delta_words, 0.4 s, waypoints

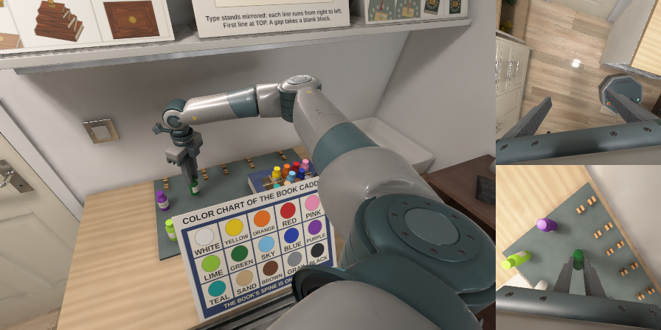R -200 575 565, -1 100 0, 42 0 91, 23. L -654 359 -200, 0 100 0, 71 0 71, 128. Base. Head -45 42. Camera 691, 0 67 74, 100 0 0

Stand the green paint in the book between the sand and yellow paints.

R right 156 up 59 away 6 tipaway 0 close 23 L right 1 up 1 tipaway 0 B500500500
